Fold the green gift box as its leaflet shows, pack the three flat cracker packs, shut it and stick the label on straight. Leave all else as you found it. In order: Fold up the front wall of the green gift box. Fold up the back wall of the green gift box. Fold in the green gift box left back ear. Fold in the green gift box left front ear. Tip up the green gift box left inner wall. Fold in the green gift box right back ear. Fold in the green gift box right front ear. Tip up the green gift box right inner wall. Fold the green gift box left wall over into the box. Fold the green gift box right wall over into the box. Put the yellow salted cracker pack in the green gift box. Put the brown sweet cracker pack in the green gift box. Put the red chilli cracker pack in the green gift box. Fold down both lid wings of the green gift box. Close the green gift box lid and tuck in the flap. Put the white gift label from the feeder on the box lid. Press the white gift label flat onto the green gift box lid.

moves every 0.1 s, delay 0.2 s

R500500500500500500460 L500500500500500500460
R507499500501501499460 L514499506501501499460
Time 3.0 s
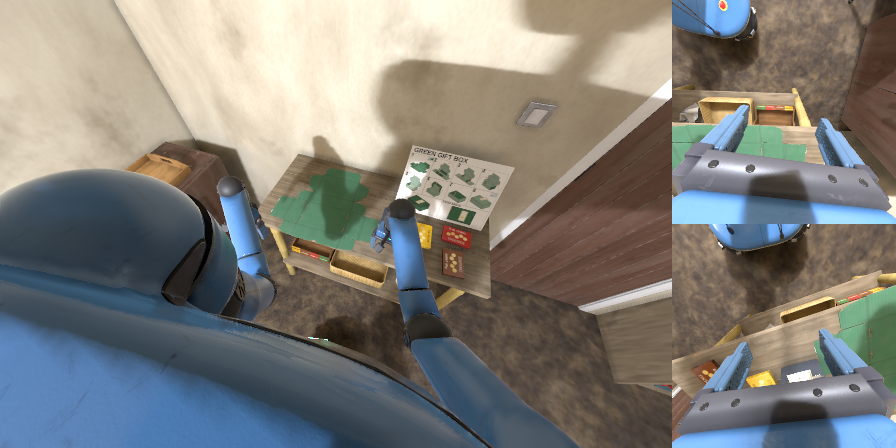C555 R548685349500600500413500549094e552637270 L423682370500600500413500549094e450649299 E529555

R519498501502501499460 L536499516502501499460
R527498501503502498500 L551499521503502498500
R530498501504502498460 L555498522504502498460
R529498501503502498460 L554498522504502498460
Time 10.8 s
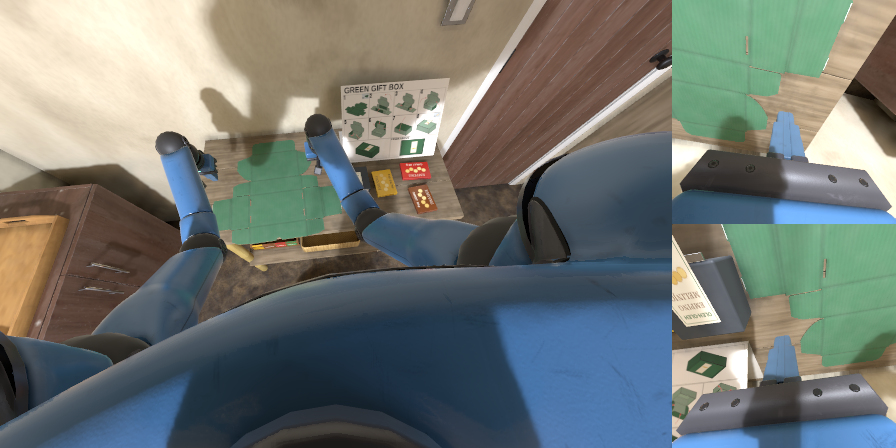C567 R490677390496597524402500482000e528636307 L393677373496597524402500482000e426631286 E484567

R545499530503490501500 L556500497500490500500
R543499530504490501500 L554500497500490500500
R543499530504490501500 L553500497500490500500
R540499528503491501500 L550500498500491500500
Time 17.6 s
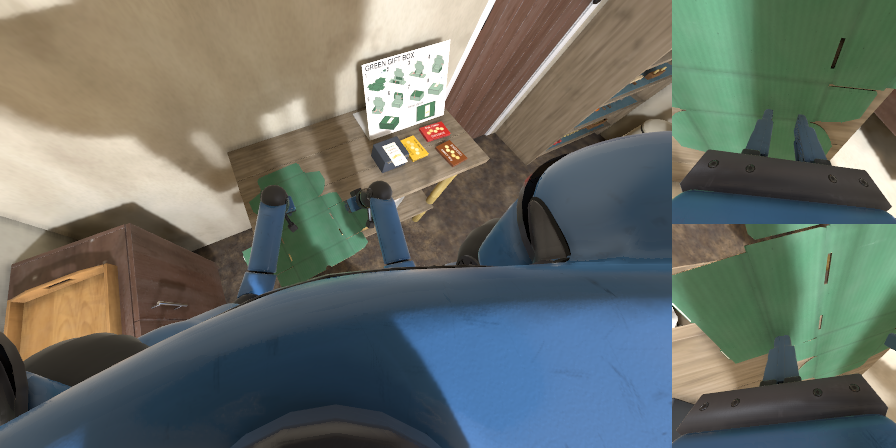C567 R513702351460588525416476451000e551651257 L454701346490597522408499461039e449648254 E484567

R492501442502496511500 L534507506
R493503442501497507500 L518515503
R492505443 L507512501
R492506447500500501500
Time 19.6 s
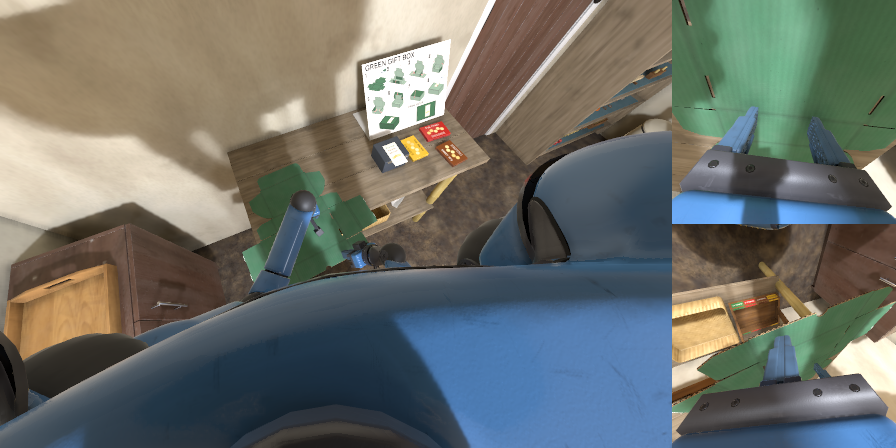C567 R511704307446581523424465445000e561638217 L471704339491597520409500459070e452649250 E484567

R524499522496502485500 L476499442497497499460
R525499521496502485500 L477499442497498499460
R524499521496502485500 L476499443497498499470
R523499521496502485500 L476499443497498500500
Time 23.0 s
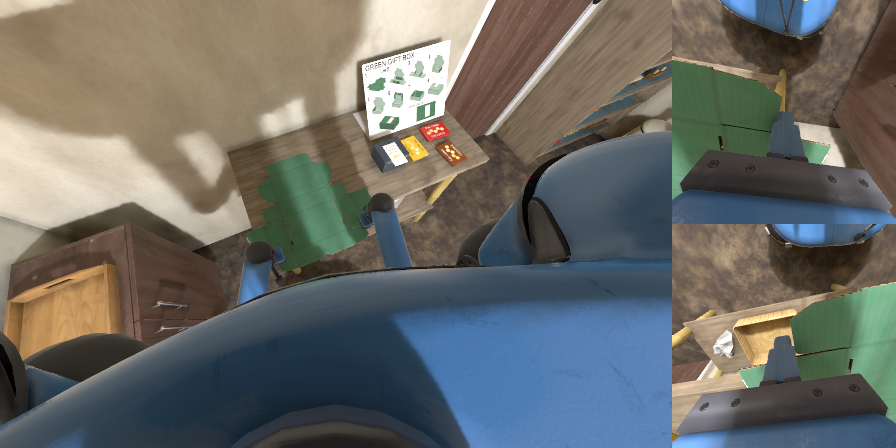C567 R534712339495599512408500461000e552650253 L445712300495599513408500461000e446649213 E484567

R500483492501500502500 L500483497
R495476488501499504500 L504475504501500501540
R481483476504496511500 L514479521502500501540
R467494462506494519500 L523489539502500501540
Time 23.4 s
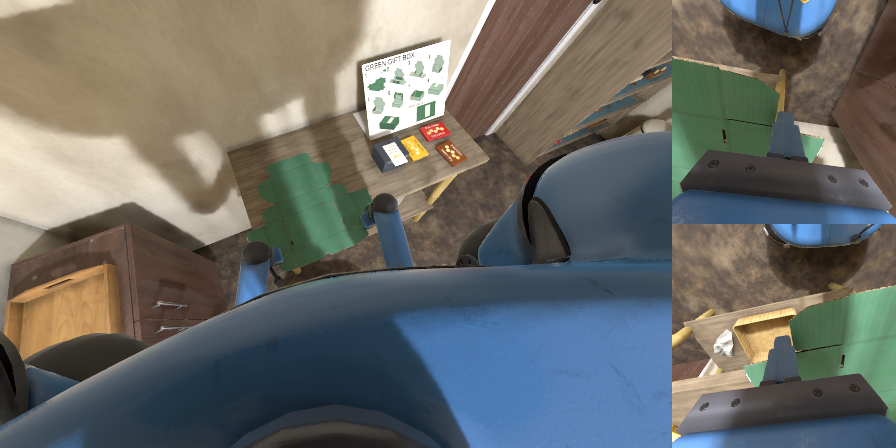C567 R534706336492599514408498461000e552650250 L445707299495599513408500460000e446648212 E484567

R459500454507493523500 L528494549502500501540
R455502451508493525500 L531496553502500501540
R454502450509493526500 L532496554503501501540
R459501453508493525500 L532496554503501501540
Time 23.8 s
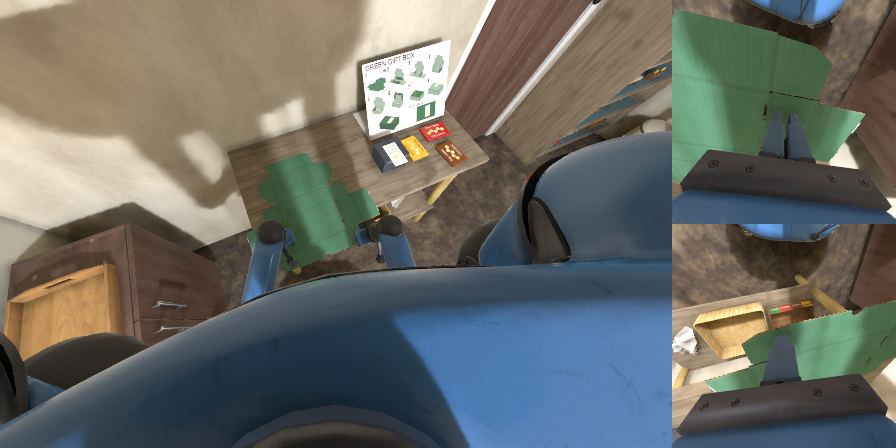C567 R519704319464591521416478451000e557645232 L455702317493598516408500460016e445651226 E484567

R476500470504496516500 L531497553503500501532
L530498551503500501500
L522507538503500500500
L512516522
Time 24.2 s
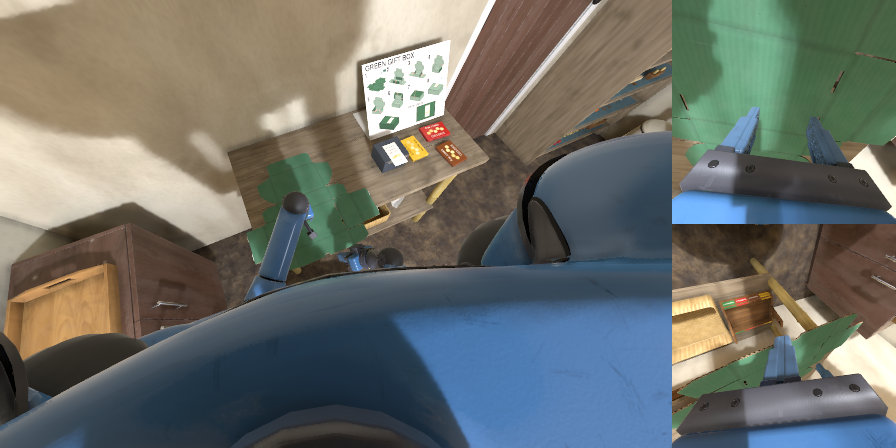C567 R505704304439575525428460443000e565637217 L469700341490597520408499461070e451649250 E484567

L504513509
hold
hold
R500500499 L500500499
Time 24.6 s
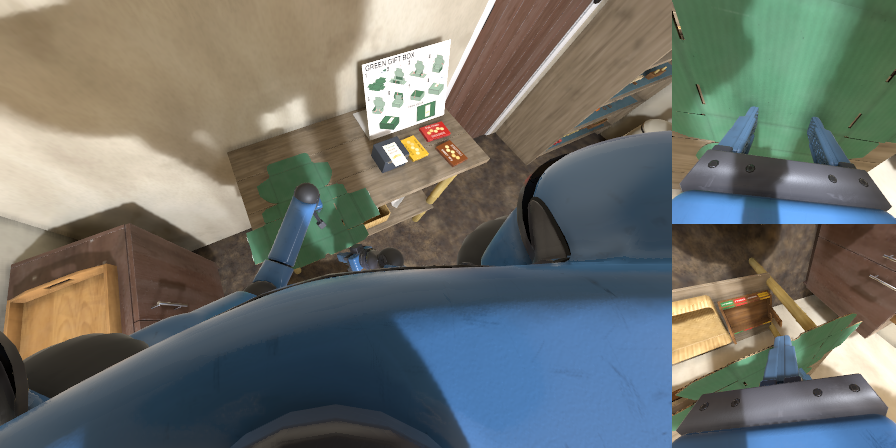C567 R505704303439575524428460443000e565637216 L475705349491597522408500461070e455646260 E484567

hold
hold
L500500501
L500500501
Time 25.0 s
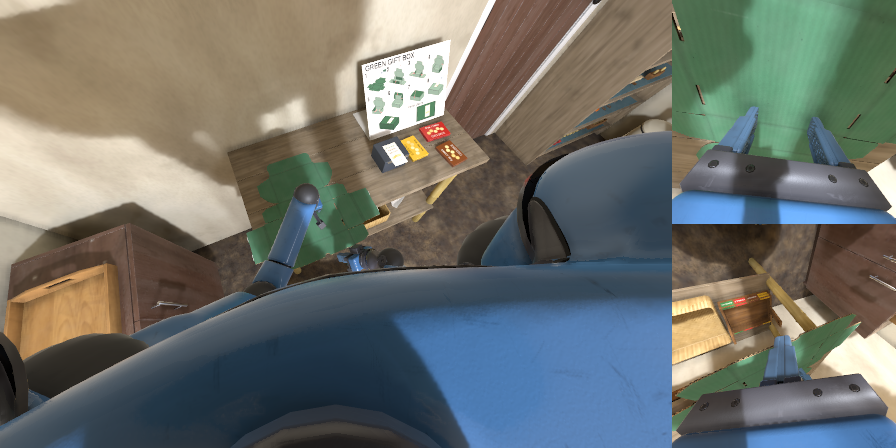C567 R505704303438575524428460443000e565637216 L475705349491597522408500461070e455646260 E484567

hold
hold
R499517503501500500500 L501509499
R498532507 L501517498
R496526511 L500512498
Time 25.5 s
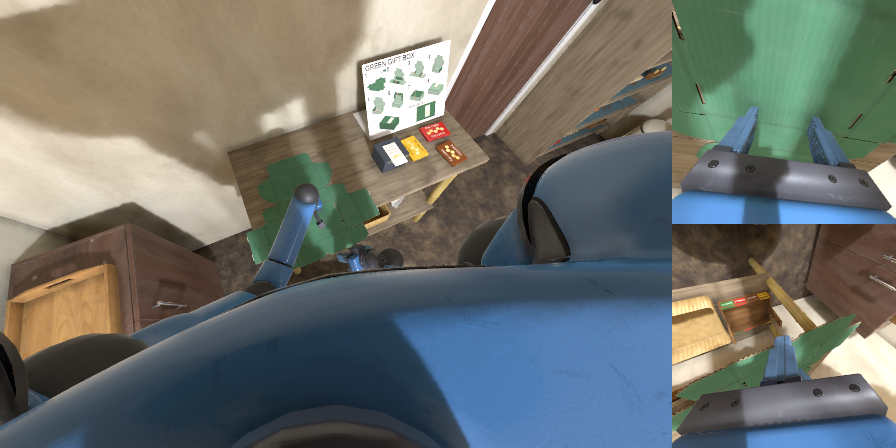C567 R505704303438575524428460443000e565637216 L475705350491597522408500461070e455646261 E484567

R495512513 L500509499
R496497511
R498484507
R498477507
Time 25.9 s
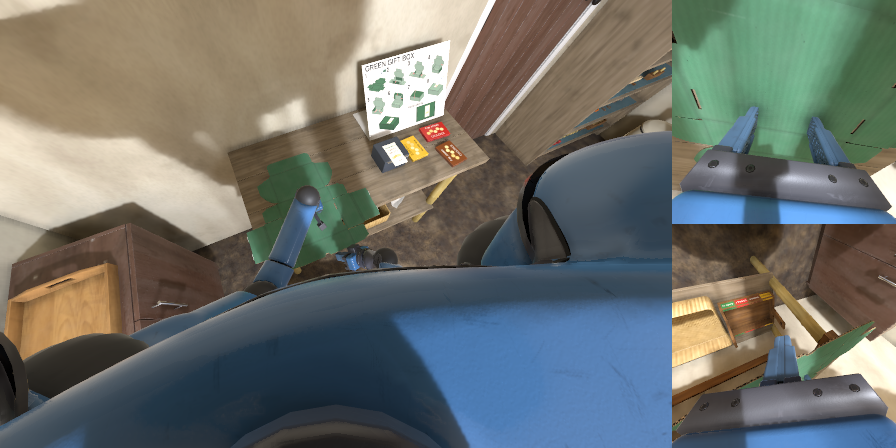C567 R504714308438575525429460442000e564641224 L475708350490597523408500461070e455646262 E484567

R496474512
R492474518
R491477524
R496484531
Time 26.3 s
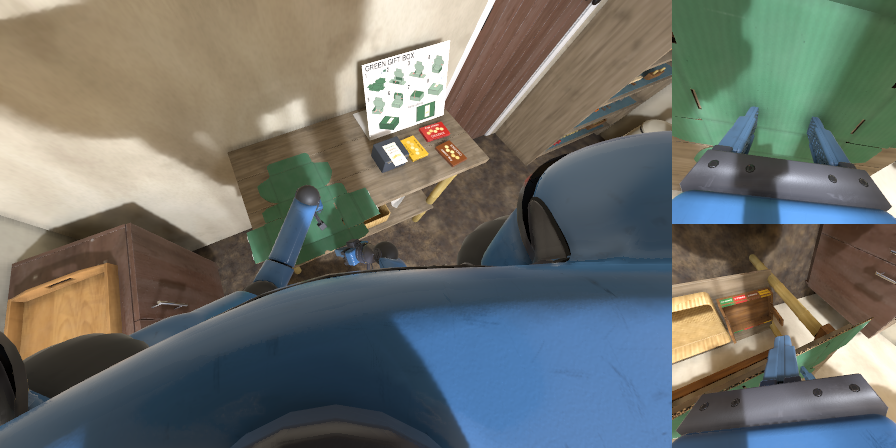C567 R503706311439575524428460443000e564641224 L475708351490597523408500460070e455646262 E484567

R501491537
R498496536
R492501533
R490506528
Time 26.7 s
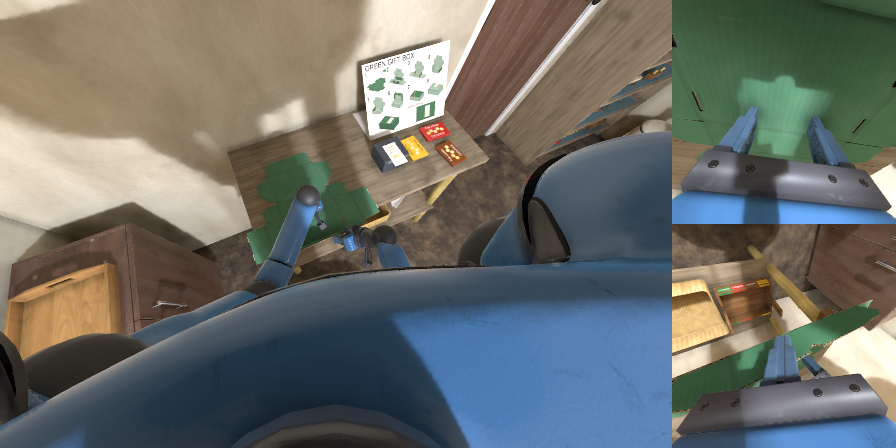C567 R501699322439575524429460442000e559645231 L475708351490597523408500460069e456646262 E484567

R491509522
R495507514
R499501505
R505493491
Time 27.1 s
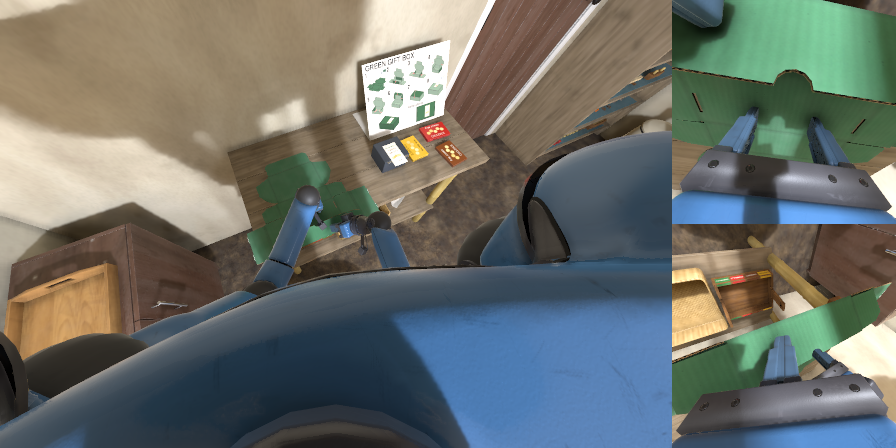C567 R498701332438575524429460442000e556648242 L475708351490597523408500460069e455646262 E484567

R510489477
R507494463
R501501459
R500502474
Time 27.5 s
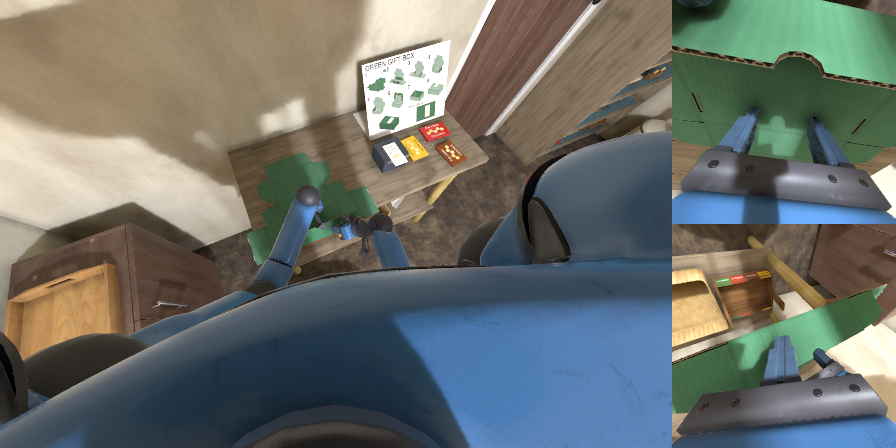C567 R500699328438575525429460442000e557647237 L475708350490597523408500460069e455646261 E484567

R500501493
hold
hold
hold
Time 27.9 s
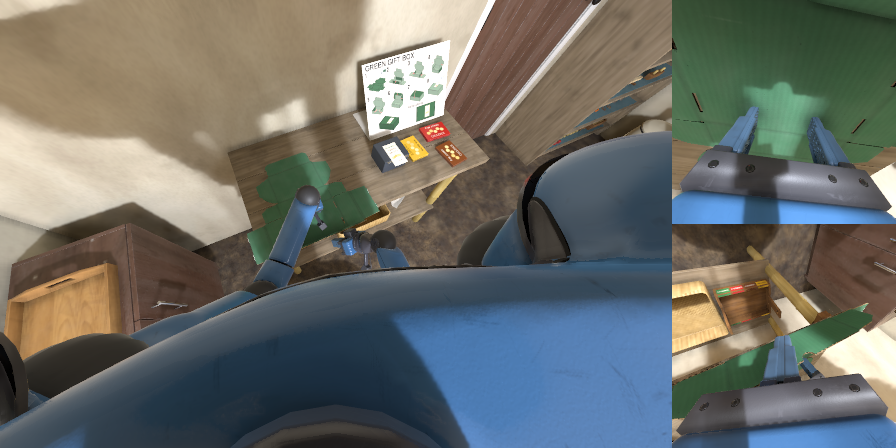C567 R500699316439575525428461442000e563643228 L475708351490597523408500460069e455646262 E484567

R500500500
R500491499498501494540 L499502498499500500460
R500474497496503484540 L497489498499500500460
R495469501495505479540 L488481497499495494460
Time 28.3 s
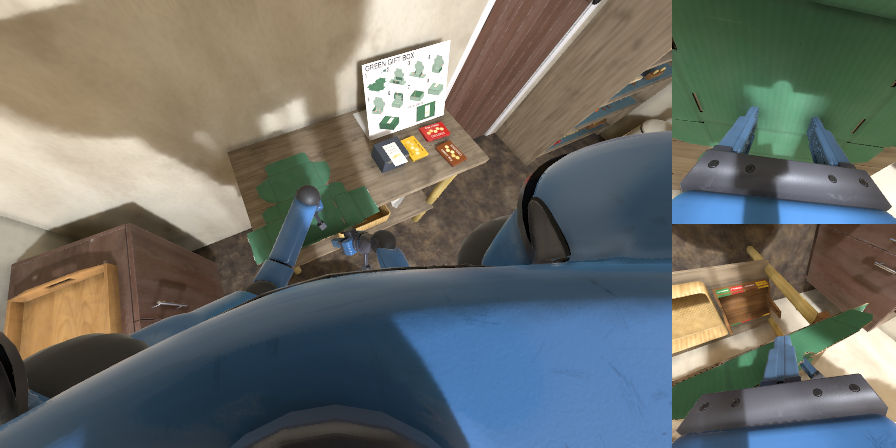C567 R500699316440576525428461443000e563643227 L475708350490597523408500460069e455646261 E484567

R487476509495506479540 L473485494498485485500
R478486518496506480540 L463492491497478478500
R471494525496506482540 L460495491497477476460
R470502525496505484540 L460494492497477477460
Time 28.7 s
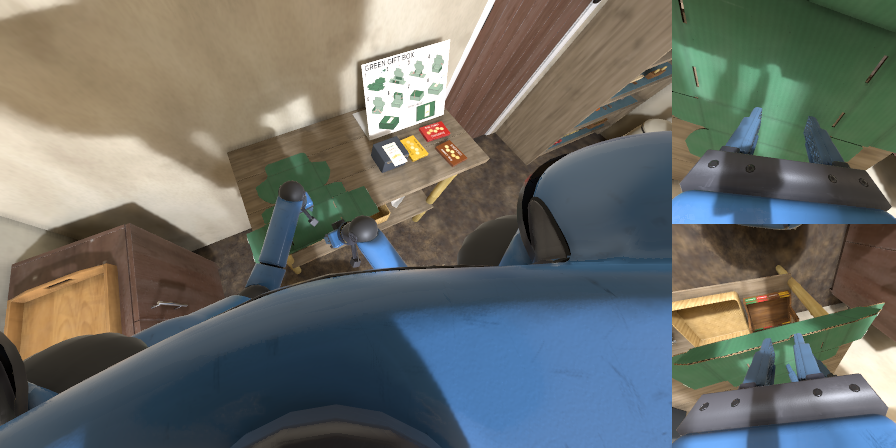C567 R496688318466591522415481451036e566647240 L466702348502598520416512447053e451647258 E484567

R474508521497503487500 L461494492497476477469
R484519513498502491500 L462493492497476476500
R495533504499501496500 L462492492497477477500
R500539498500500499500 L462492493496477477500
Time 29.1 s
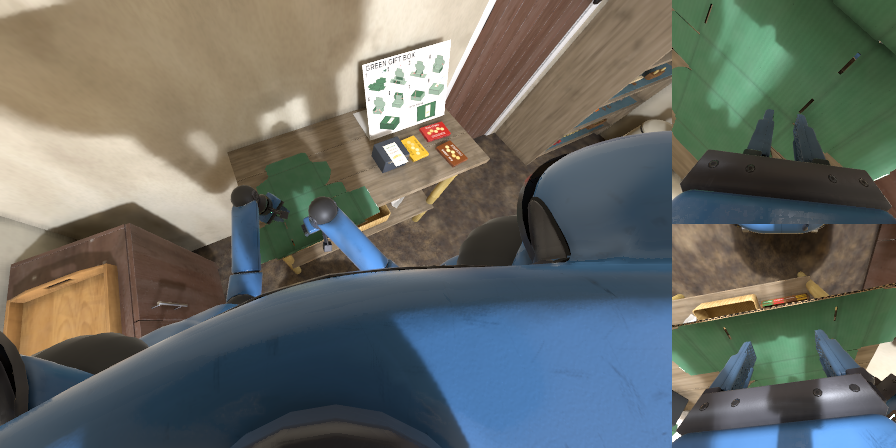C567 R485690328489597519410498457083e551651262 L450699343531593521450535420025e445649252 E484567

R502536495 L462492494496477477500
R502528497504500502500 L464493500497477477500
R501517500510500505500 L470496505497476477500
R500510500514500507500 L477499511497476477500
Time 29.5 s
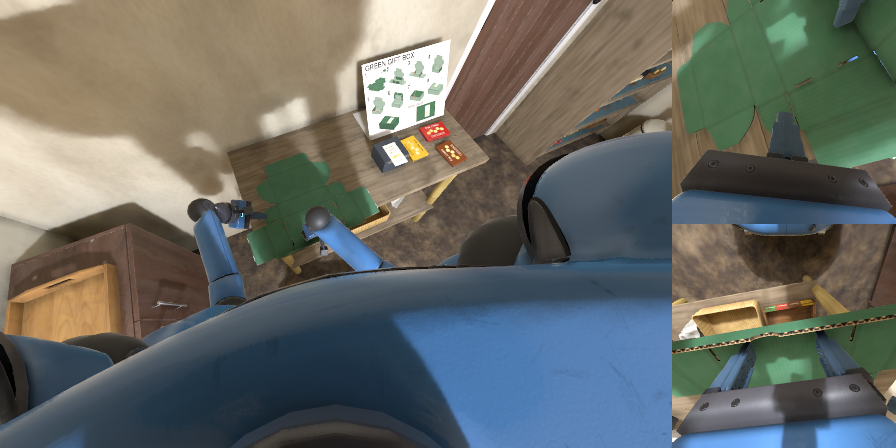C567 R484706328491598519409500458083e549651264 L432695342553579532496540408000e438649252 E484567

R500508500516500508500 L484502518497477477500
R500506500512500506500 L489504523497477477500
R501504500506500503500 L490505526497476477500
L490506527497476477500
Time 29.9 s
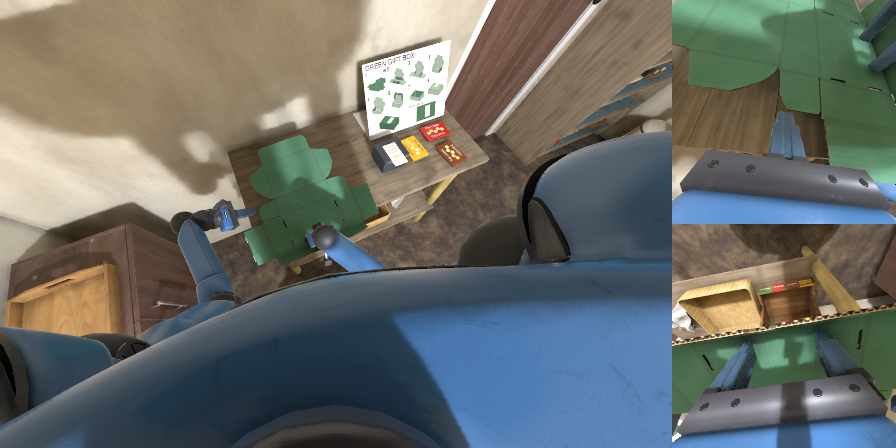C567 R484710328482590539409501458083e557650257 L423695348564559550542528414000e432647254 E484567

L490506527497476477500
L499508529498483482500
L516511534500495490500
L529513537502503496500
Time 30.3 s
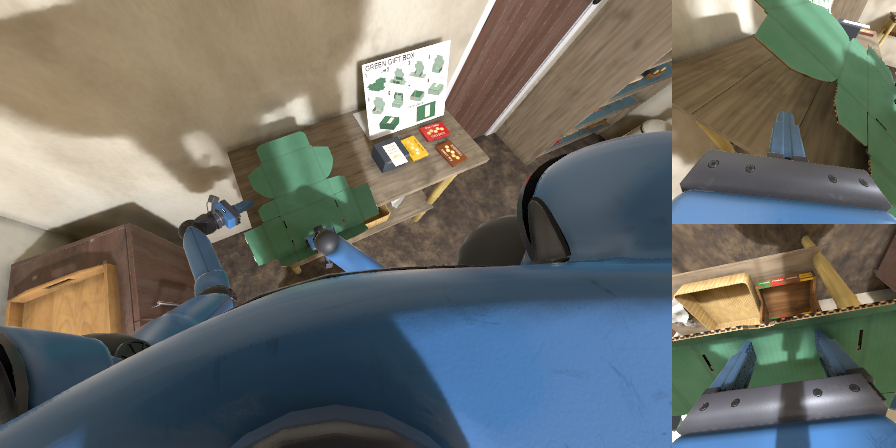C567 R485711328481589542409501458083e560650256 L419698360560539570575503434000e428646258 E484567

L539510537
R500500500498500500500 L544504533
R500498500493500498500 L530491519
R499493500490500496500 L512479506
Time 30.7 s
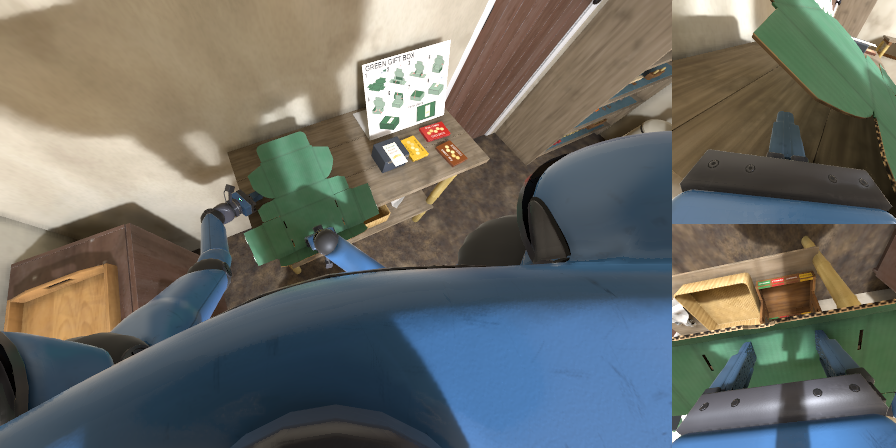C567 R485711327481589542409501458083e560650255 L432702375563534570575499433000e425639273 E484567

R492486506496500498500 L503484499
R484480513505500503500 L500494499
R479482516513500506500
R477487515517500508500
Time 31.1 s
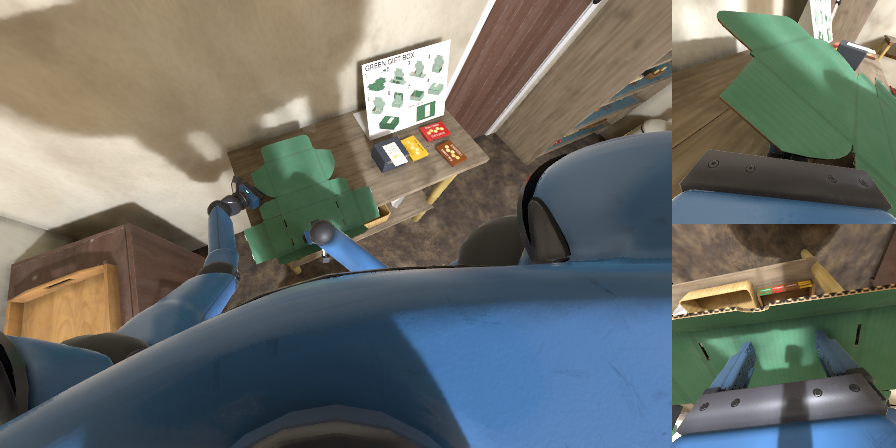C567 R482706330484592536409500458083e555651259 L437696379563534570575499433000e429641272 E484567

R476489513519500509500
R477490511519499509500
R486502506512499506500
R496515501
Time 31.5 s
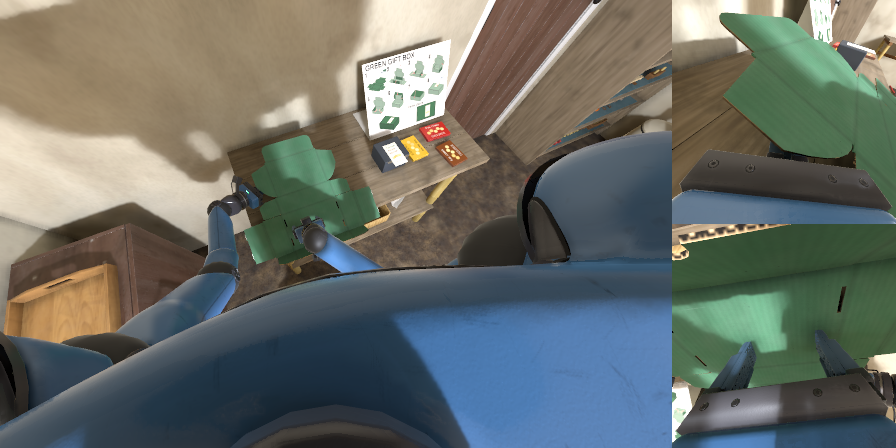C567 R472700336474577558409500458083e555651259 L437696378563534570574500433000e429641272 E484567

R500520500
R501521500
R501518498
hold
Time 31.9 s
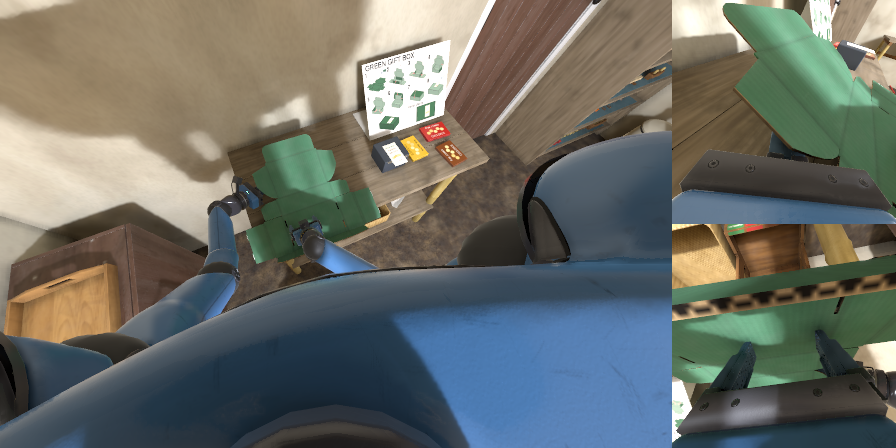C567 R469705338470571564410500457084e554651260 L437697378563534570574500433000e429641272 E484567

R502511497
hold
L502498499500501500500
L511490489499507501500
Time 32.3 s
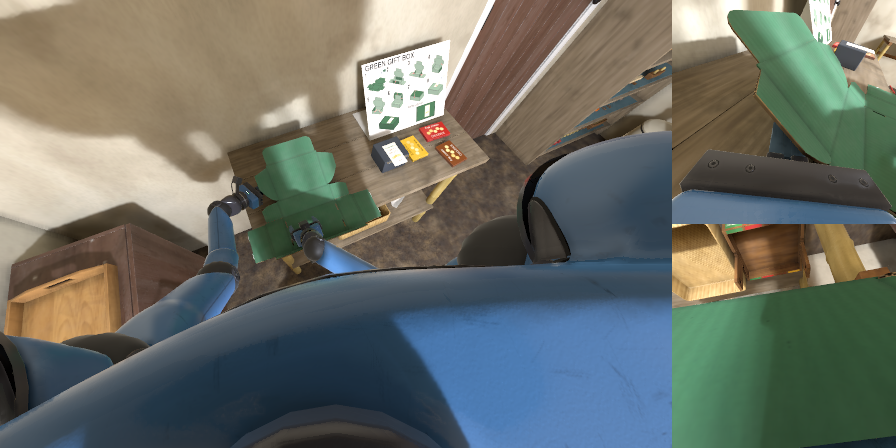C567 R469706338470570565409500457084e554651260 L437696379563534570574500433000e429641272 E484567

L520484477498512502500
L521488467497512503500
L518496461497512503500
L515503459497512503500
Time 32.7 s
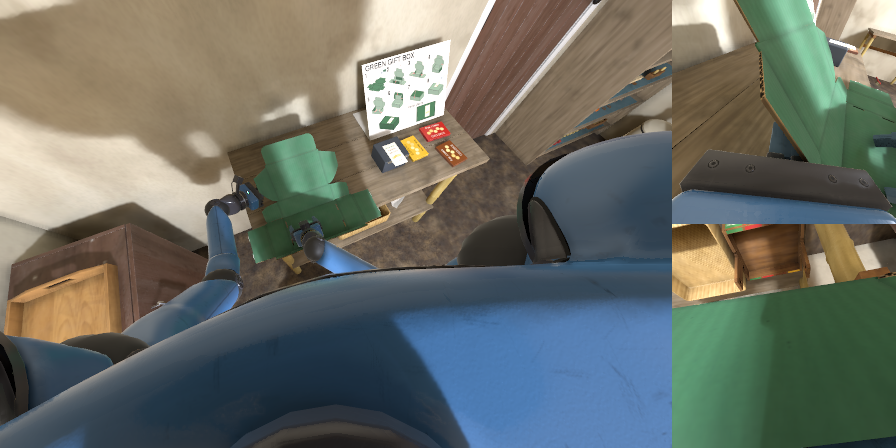C567 R469706338470570565409500458084e554651260 L442691372570537562566500425000e431643268 E484567

L515508460497512503500
L514507465498514502500
L512503469499516500500
L511506472500517500500
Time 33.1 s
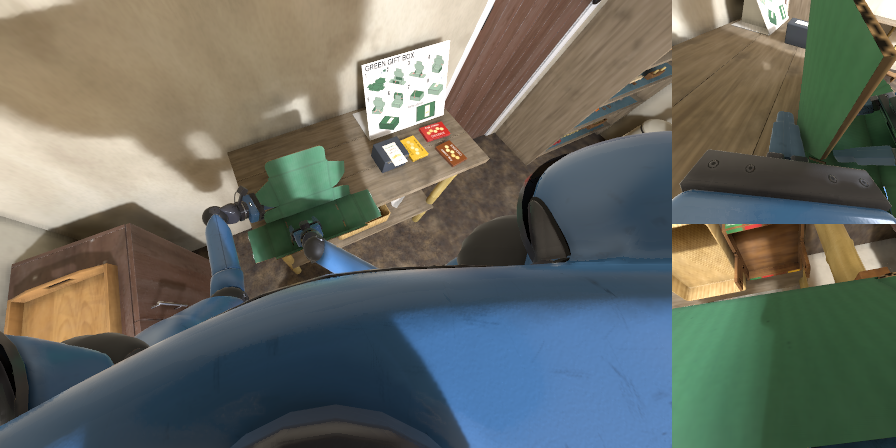C567 R469706338470570565409500458084e554651260 L449692355577542547552500415000e435647258 E484567

L509509475500515500500
L506509481499509500500
L503509488
hold
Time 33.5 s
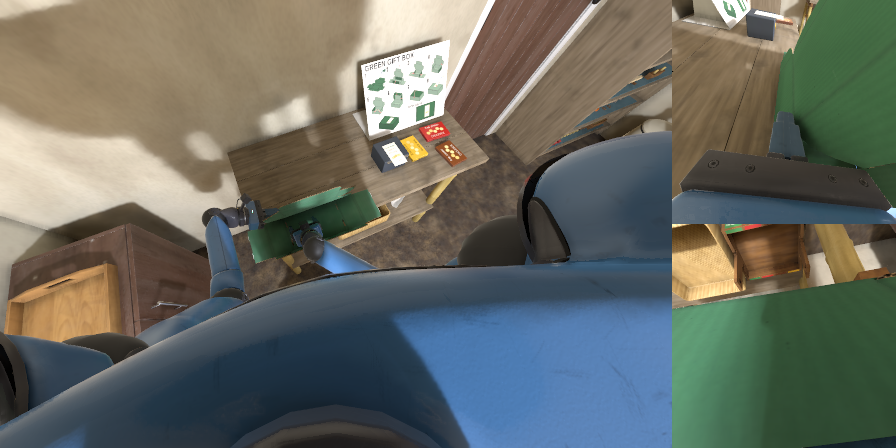C567 R468706338470570565410500457083e554651261 L453693344586542530532501405000e435647257 E484567

L498502501
L493500514499494500500
R503510498 L488501527500488500500
R506504498497503499500 L485511535501485499500
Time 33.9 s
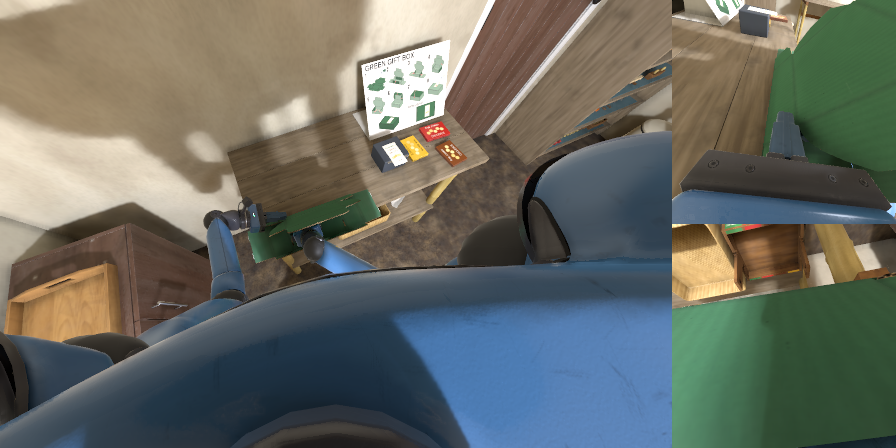C567 R468706338470570565409500457083e554651260 L453694343586542529532500405000e436648256 E484567

R512498499497506499500 L481522534501484498500
R528497507495505498500 L466516517501490498500
R542497515494502497500 L455505500502496498500
R548499518493500497500 L469500496
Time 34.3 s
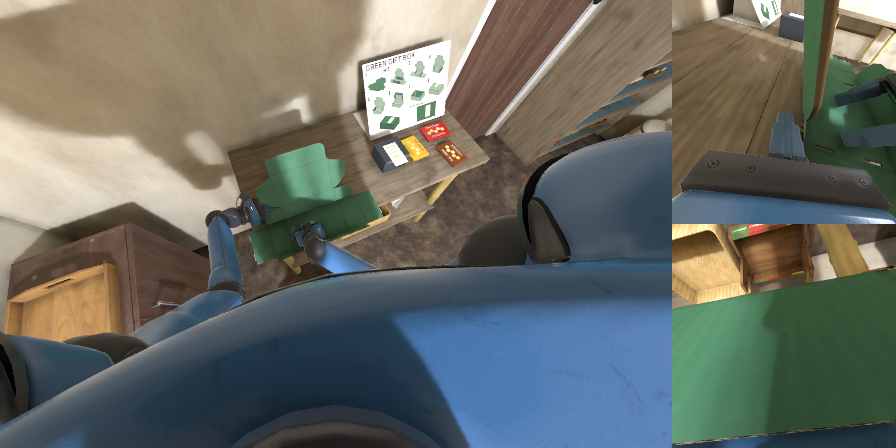C567 R473705338474572564407500462083e556651259 L447700355579540547551499414000e434646261 E484567

R547501518492500497500 L490500497
R542502517494500498500
R535503515497500498500
R521506509 L500500501
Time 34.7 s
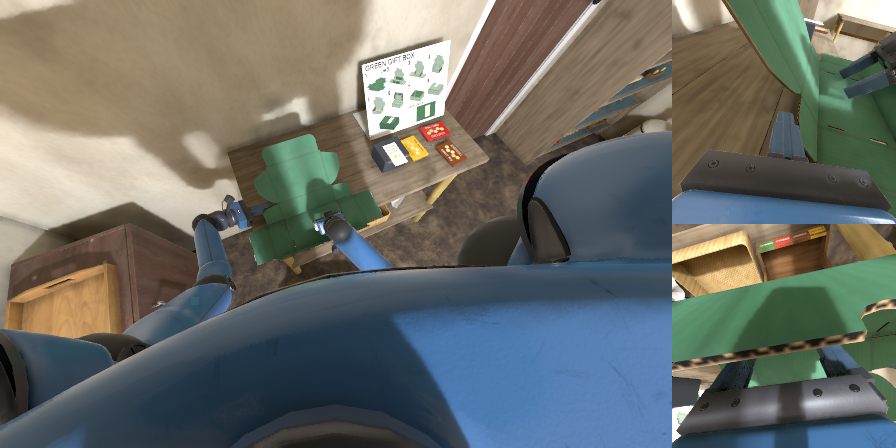C567 R493705346477580556407499462083e559650253 L435700354579537549553500415000e427643265 E484567

R507510503
R502509499
hold
hold
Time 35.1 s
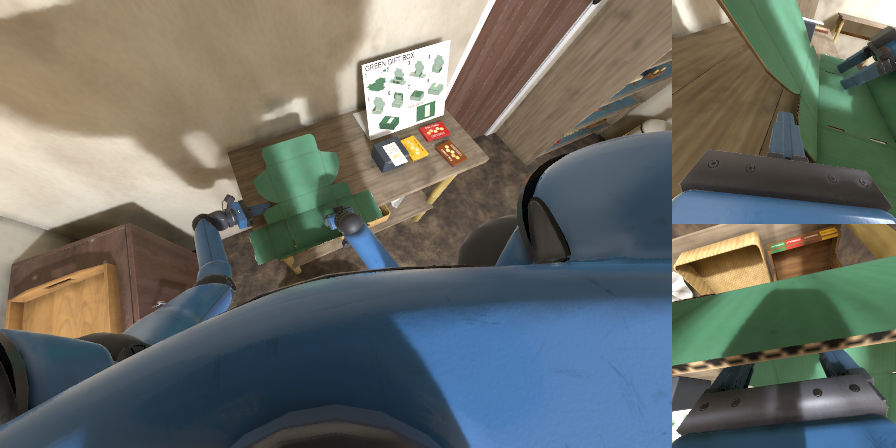C567 R500706350477580555407500462083e558650251 L435700355579538549553500415000e427643265 E484567

hold
hold
hold
L498506497495496506500
L496512494489492513500
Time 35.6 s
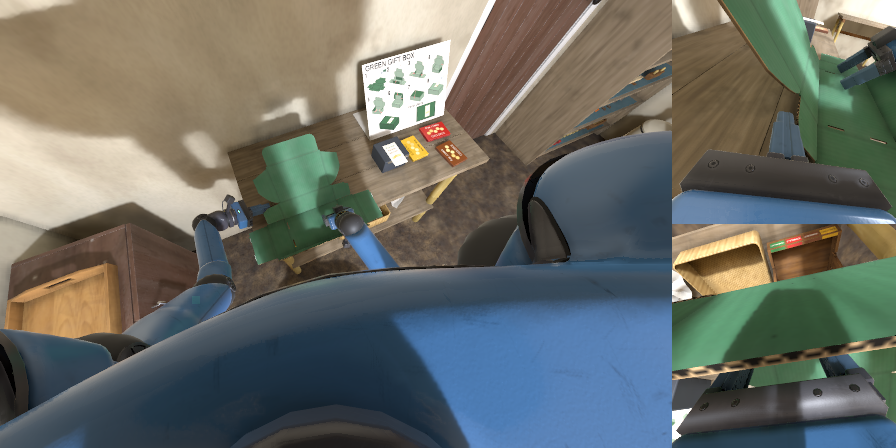C567 R501706349477580556407500462083e558650251 L435700355579538549553500415000e427643265 E484567

L496513492488490516500
L496510490489490515500
L500501480493493509500
L505491472497495504500
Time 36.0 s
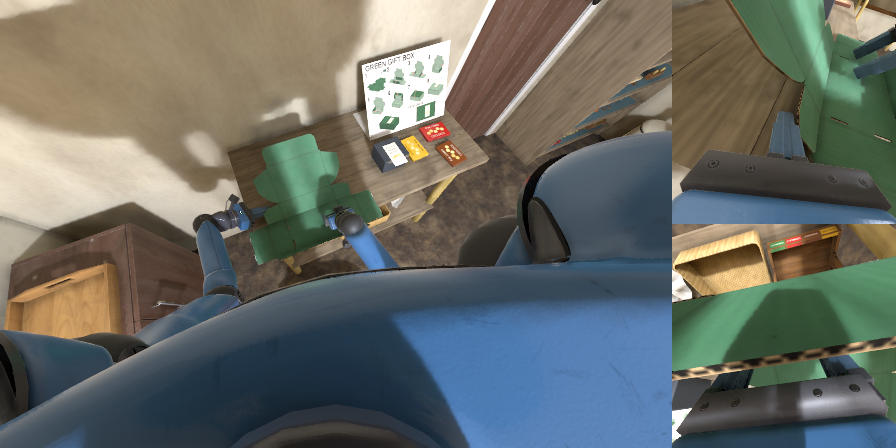C567 R501706349477580556407500462083e558650251 L434704352566555551561499421000e433647257 E484567

L515487474498493502500
L524486482499491501500
L530489491499490501500
L532493500498490501500
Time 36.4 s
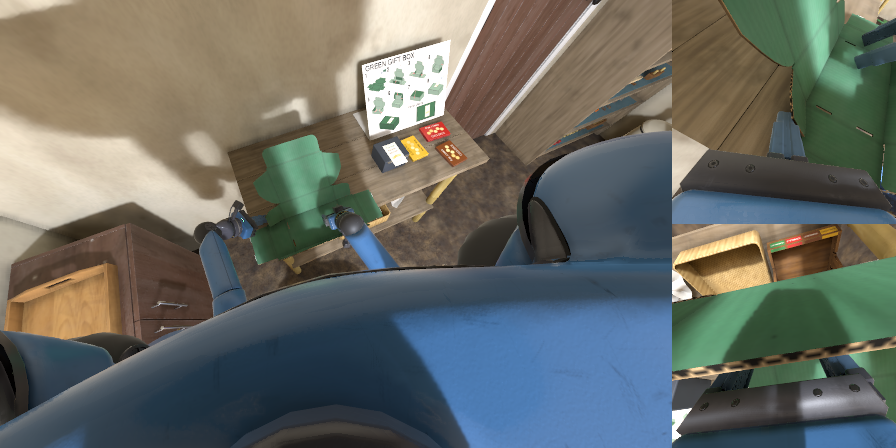C567 R501706349477580556407500462083e558650251 L436701342554565553570500428000e442651242 E484567

R501509499498501499500 L531497510498490501500
L528501517499490501500
L525503519500494500500
L522503518500498499500
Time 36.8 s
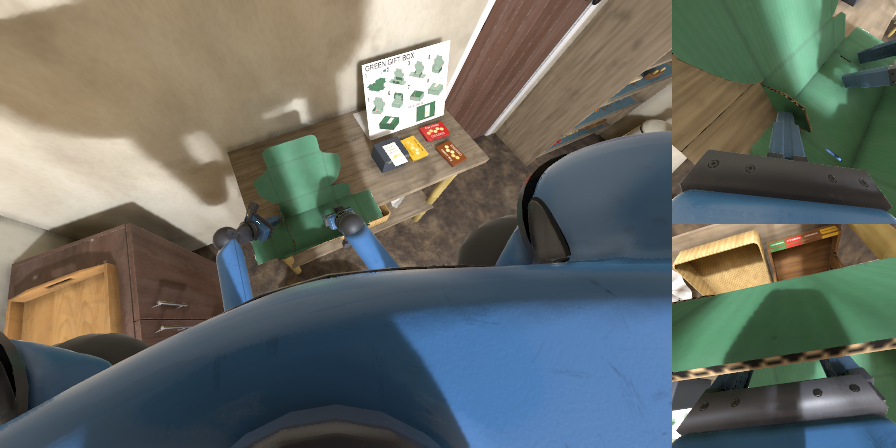C567 R500706350477580556407500462083e558650251 L449698341544568559580500440000e447651231 E484567

L516502515
L509502508
L492500494
L474497481500502500500
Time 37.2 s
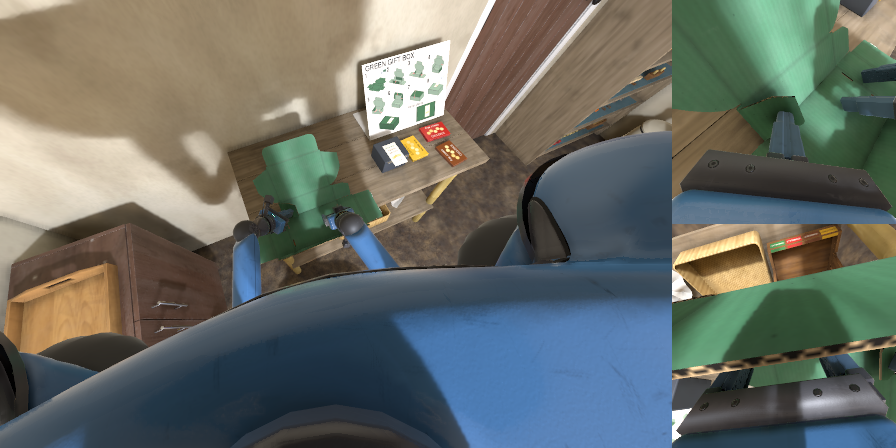C567 R500706349477580555407500462083e558650251 L459699348540568561584500445000e446651233 E484567

L466498478501507499500
L465500480502513501500
L473498479504522510500
L483496476507529518500
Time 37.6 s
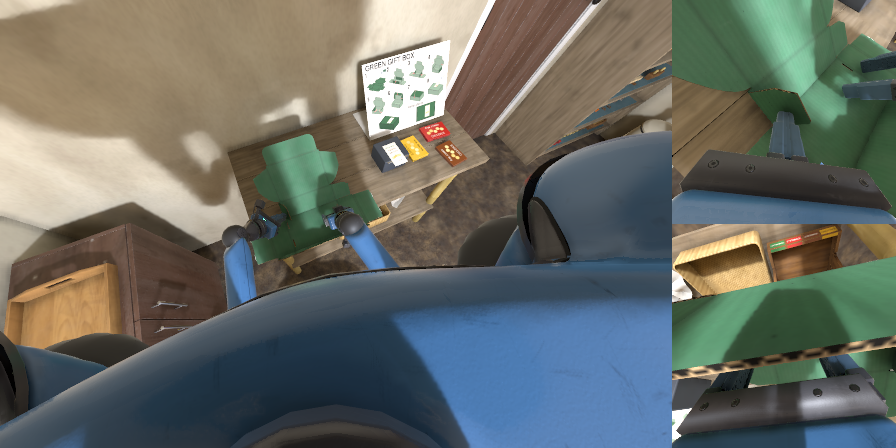C567 R500706350477580556407500462083e558650251 L450698342544567560581500441000e447651231 E484567

L487495474509532522500
L488495473509532523500
L491497474509532523500
L494500475509532523500
